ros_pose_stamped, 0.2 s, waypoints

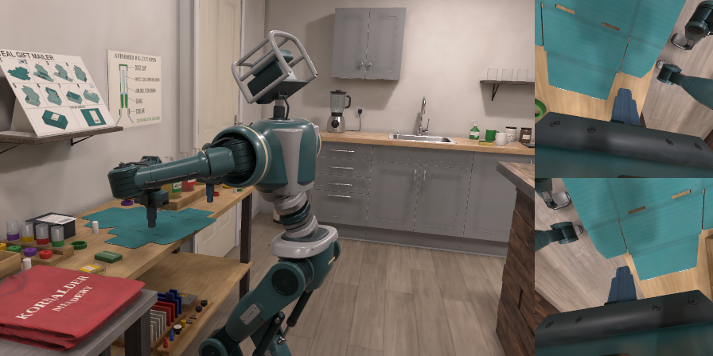R 446 -237 79, 0 0 -100, 100 -3 0, 0. L 428 153 77, 0 0 -100, -99 -12 0, 0. Base. Camera -606 1353 574, 43 -88 -20, -89 -45 4
right_pose: {position: {x: 0.4459, y: -0.2369, z: 0.0790}, orientation: {x: -0.718, y: -0.696, z: 0.001, w: 0.002}}
right_gripper: {position: 0.0000}
left_pose: {position: {x: 0.4276, y: 0.1529, z: 0.0771}, orientation: {x: 0.750, y: -0.661, z: 0.000, w: 0.002}}
left_gripper: {position: 0.0000}
base: {forward: 0.0000, left: 0.0000, turn_left: 0.000}

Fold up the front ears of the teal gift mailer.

right_pose: {position: {x: 0.4452, y: -0.2375, z: 0.0680}, orientation: {x: -0.719, y: -0.695, z: 0.000, w: 0.002}}
left_pose: {position: {x: 0.4279, y: 0.1525, z: 0.0656}, orientation: {x: 0.750, y: -0.661, z: 0.000, w: 0.002}}
base: {forward: -0.0001, left: 0.0001, turn_left: 0.000}
